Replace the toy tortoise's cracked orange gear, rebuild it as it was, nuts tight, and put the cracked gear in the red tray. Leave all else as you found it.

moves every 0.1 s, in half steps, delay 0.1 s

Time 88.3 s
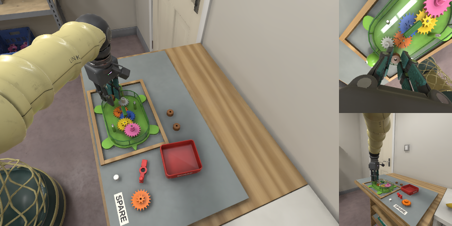C554 R456625360500600499452500412022e440535245

R500500500500398500500
R498500500500398500500e517534490
R498498502500398500500
R500498500500398500500e515534491
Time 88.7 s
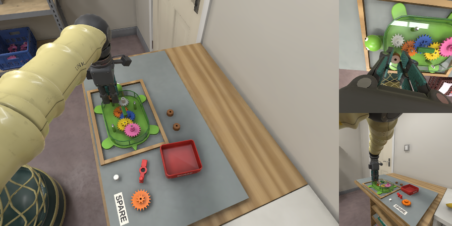C554 R456625360500600500527500404022e444543243

R500500500500396500500
R500500500500396500500e515534493
R498498502500404500500
R500498500500442500500
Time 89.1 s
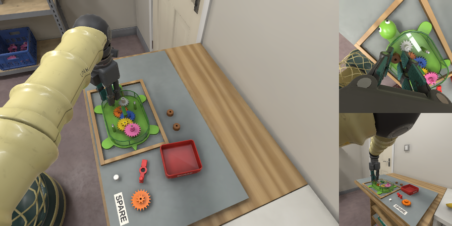C554 R456625360500600500587500451022e447550241

R498500500500480500500
hold
hold
R500498502500500500510
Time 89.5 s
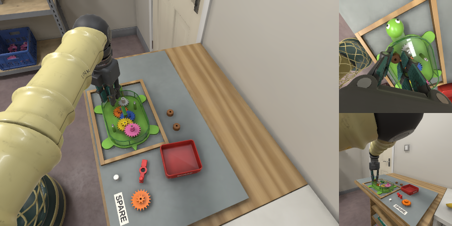C554 R456625360500600500594500466022e448552241

hold
hold
R498500500
R498500500500508500500
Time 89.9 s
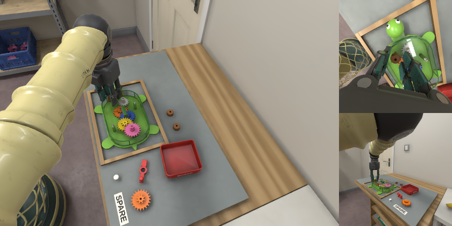C554 R456625360500600500594500466032e448552241

R500500500500544500500e496492502
R500500500500582500500
R500500500500598500500e489474505
R500498500500602500500
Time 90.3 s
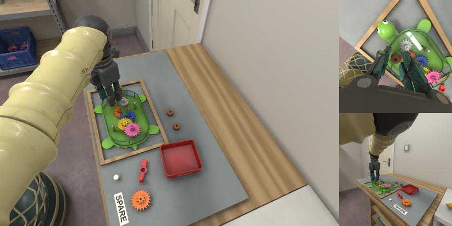C554 R456625360500600500572500431032e447549241

R498500500500604500500e487470507
R498498500500604500500
R500498502500602500500e483468508
R500498502500602500500
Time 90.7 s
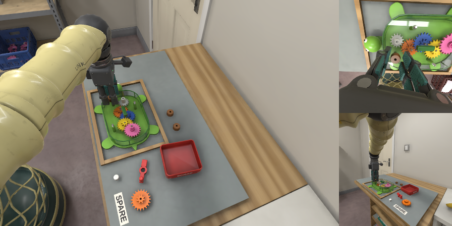C554 R456625360500600500503500400032e444543243

R500500500502602500500e483468508
R498498500502602500500
R498498500500602500500e479462512
R500498500500602500500
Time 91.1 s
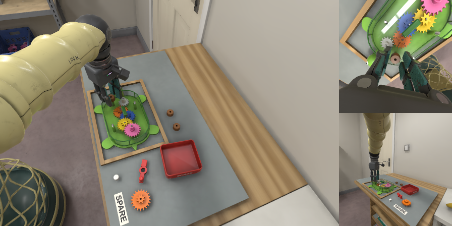C554 R456625360500600500432500427032e440535245

R500500500500602500500e474460518
R500498500500602500500
R500498502500604502500e472458521
R498498502502604500500
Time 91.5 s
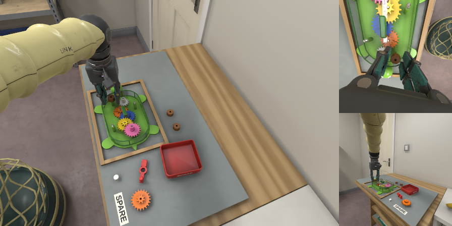C554 R456625360500600500400500496032e434526249

R498500500500602500500e465458525
R498498500500602500500
R500500500500602500500e461456532
R500498500500602500500
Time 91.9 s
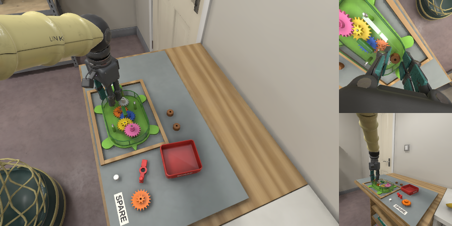C554 R456625360500600500426500568032e426516255

R500498500500602500500e456456538
R500498502502602500500
R500500500502602500500
R498500500500602500500e447460549
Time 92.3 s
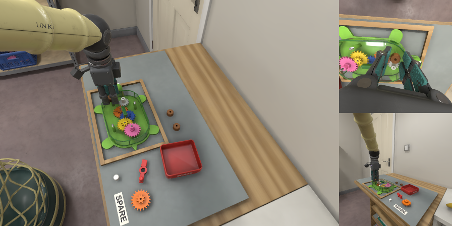C554 R456625360500600500495500600032e417507263

R498498500500602500500
R500500500500602502500
R500498500500602500500e444472559
R500498502500602500500
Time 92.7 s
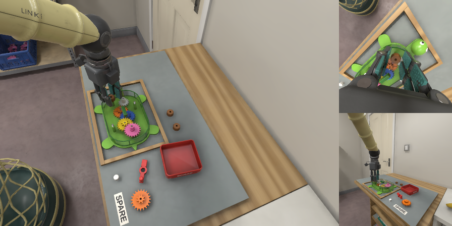C554 R456625360500600500567500574032e405499275

R500498500500602500500
R498500500500602500500e441482565
R498500502500602500500
R500500500500602500500
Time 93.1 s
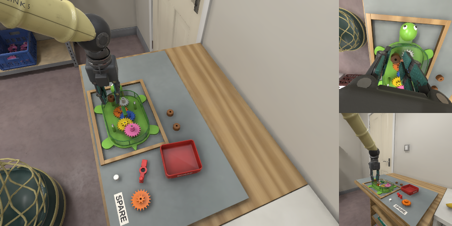C554 R456625360500600500600500506032e392494289

R500500500500602500500e441498567
R500498500500594500500
R500500498500558500500
R500500500500520500500
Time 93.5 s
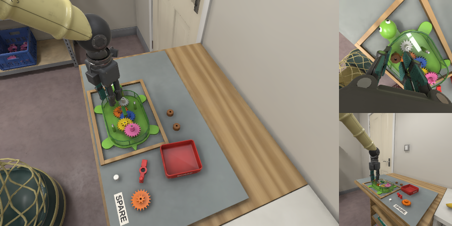C554 R456625360500600500579500439032e380493303

hold
hold
hold
R498500502500500500468
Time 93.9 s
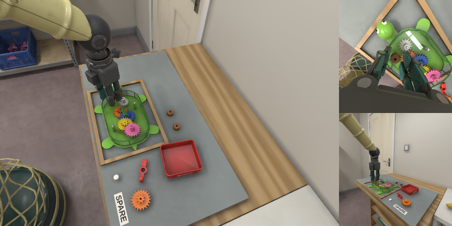C554 R456625360500600500577500436032e378493305

hold
hold
hold
R500500500500492498500
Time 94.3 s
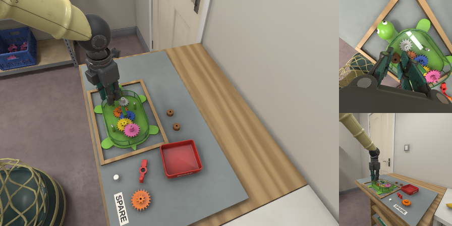C554 R456625360500600500577500436022e378493305

R500500500500456498500e525496468
R500500500500418500500
R500500500500400500500e559500431
R500500500500398500500
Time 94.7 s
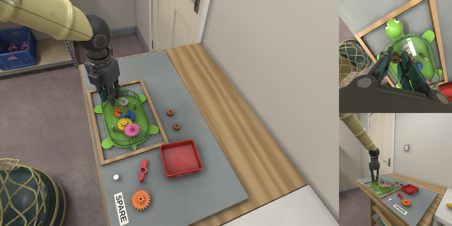C554 R456625360500600500593500463022e383493299

R500500500500398500500e561512428
R498500500500398500500
R500500500500396500500e565520430
R500500500500396500500
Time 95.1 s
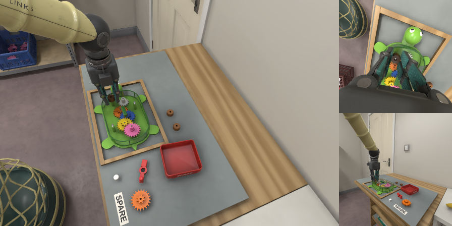C554 R456625360500600500588500548022e395495285

R500500500500398500500e562530436
R498500500500398502500
R498500500500398502500e560540441
R498500500500398500500
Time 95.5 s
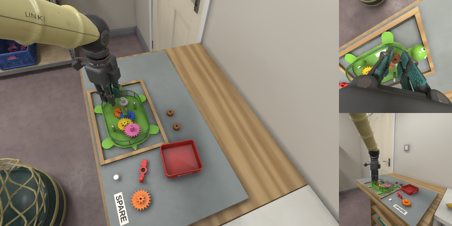C554 R456625360500600500528500596022e409501271

R498500502500398500500e557544449
R498500502498398500500
R500500500498398500500e550548459
R498500500500398500500
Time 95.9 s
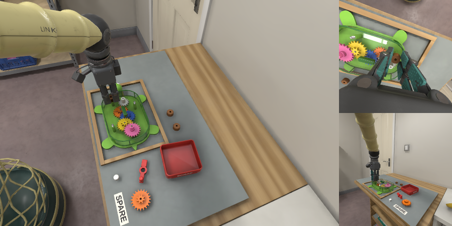C554 R456625360500600500452500588022e420510260

R500500500500398500500e543548466
R498500502498398500500
R498500502498398500500e537548473
R498500500500398500500
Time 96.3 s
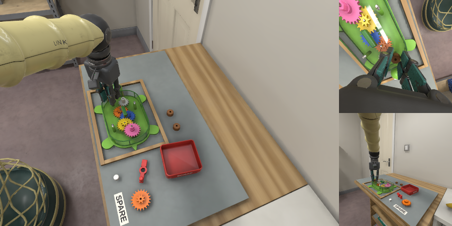C554 R456625360500600500404500529021e430520252

R500500500500398500500e533546475
R498500500500398500500
R498500502500396500500e526542480
R498500502500396500500
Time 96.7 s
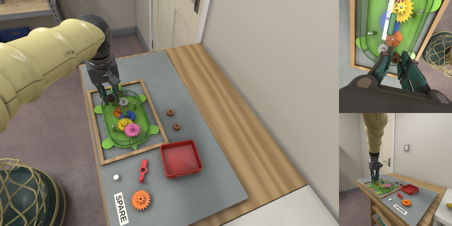C554 R456625360500600500407500463021e436529247

R498500500500398500500e523540486
R498500500500398500500
R500500500500398500500e521538488
R498500502500398500500
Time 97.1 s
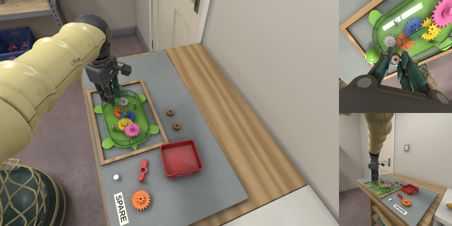C554 R456625360500600500470500405021e441538244

R498500502500398500500e517536492
R498500500498396500500
R500500500500396500500e515534493
R498500500500398498500
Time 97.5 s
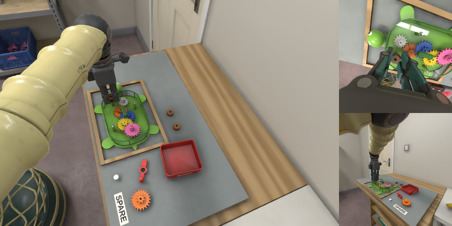C554 R456625360500600500546500411021e445545242

R498500500500398498500e515532495
R498500502498404498500
R500500502498440500500
hold
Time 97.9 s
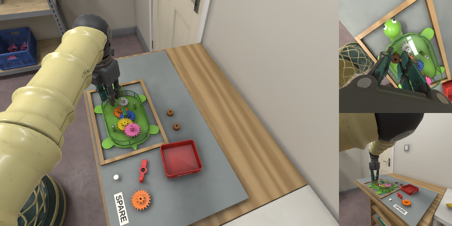C554 R456625360500600500593500463021e448552241

hold
hold
R498500500500500500510
hold
hold
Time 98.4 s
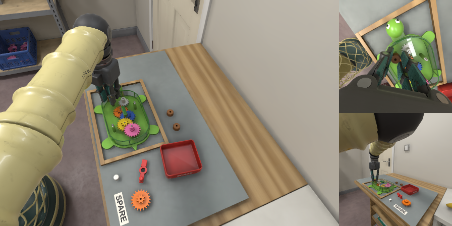C554 R456625360500600500594500466022e448552241

hold
R500498502500524500500e500500502
R500498500500566500500
R500500500500596500500e489474505
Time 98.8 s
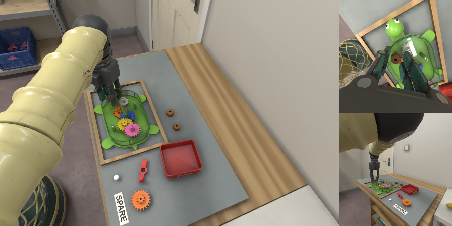C554 R456625360500600500591500460032e448552241

R498500500500606500500
R500500500500606500500e485468507
R500498500500606500500
R500498500500606500500e485468507
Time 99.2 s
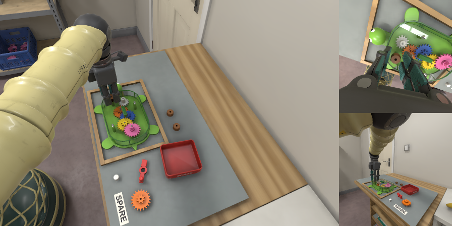C554 R456625360500600500538500408032e445546242

R498498502500606500500
R500500500500606500500e483466508
R500498500500606500500
R500498500502606500500e479464512
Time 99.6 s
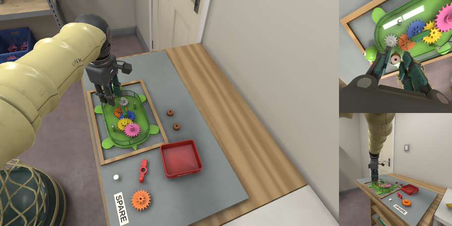C554 R456625360500600500460500408032e442538244

R498498502502606500500
R498500500500606500500e474460516
R500498500500606500500
R500498500500606500500e472458521
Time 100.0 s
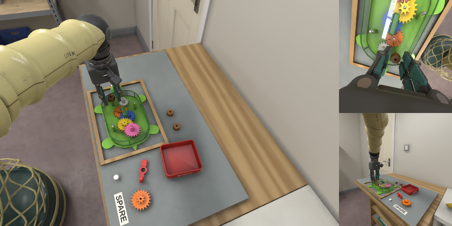C554 R456625360500600500406500466032e436529247

R498498502500606500500
R500500502500606500500e467456527
R500500500500606500500
R500500500502606500500
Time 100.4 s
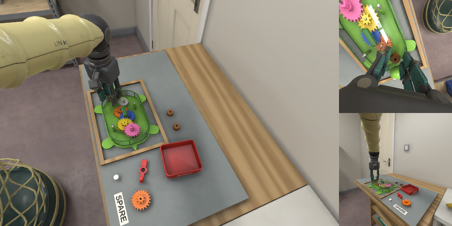C554 R456625360500600500410500544032e429520252

R498498500502606500500e457454534
R498498500500606502500
R500498500500606502500e452458544
R500498502500606500500
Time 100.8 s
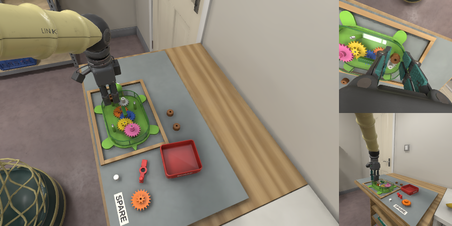C554 R456625360500600500470500595032e420509260

R498498502500606500500e447458551
R500498500500606500500
R502500498500606500500e442466557
R500500500500606500500
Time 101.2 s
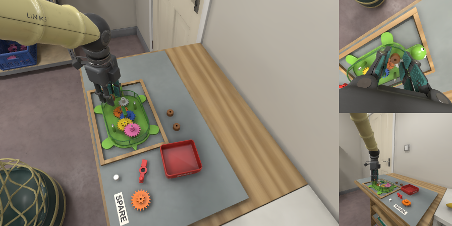C554 R456625360500600500549500587032e408500271

R498500502500604500500e440474562
R498498502500604500500
R500500500500606500500e439482566
R500498500500606500500
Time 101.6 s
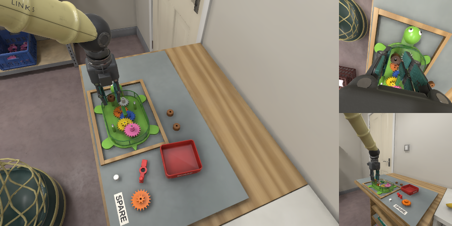C554 R456625360500600500597500526032e395495285

R500500500500606500500e439492570
R500500500500582500500
R500500500500538500500
hold
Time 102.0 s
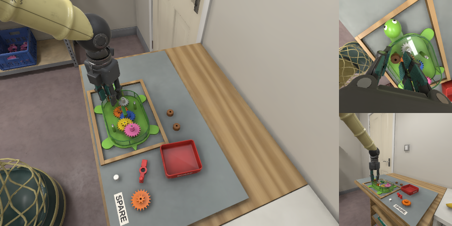C554 R456625360500600500589500454032e383493299

R500500498
hold
R498498502500500500468
hold
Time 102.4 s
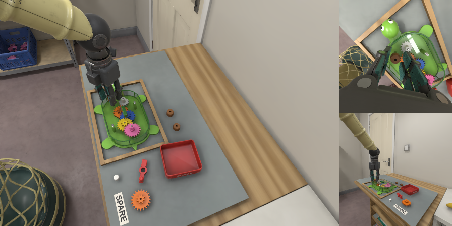C554 R456625360500600500587500450032e382493300

R500500500
hold
R498500500500476500500
R498500500500432500500e539502454
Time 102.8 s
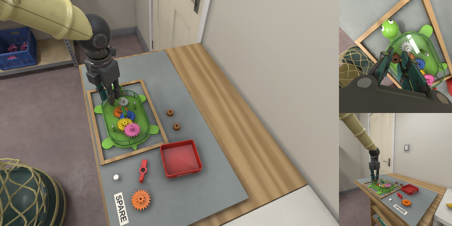C554 R456624360500600500587500450021e382493300

R498500500500402500500e557506433
R500500500500394500500e563510428
R498500500500394500500e567516426
R498500500500394500500
